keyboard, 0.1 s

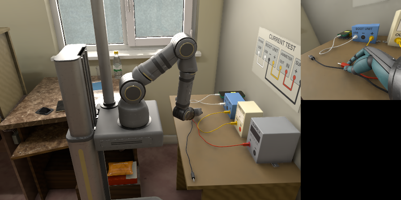R 209 681 1118, -11 64 76, 99 -2 15, 0, tips 14 30 105, 13 48 106, 6 37 59. Base. Camera 693, -1 47 88, 100 3 0

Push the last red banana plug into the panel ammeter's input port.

> r7 middle 0 0 -1
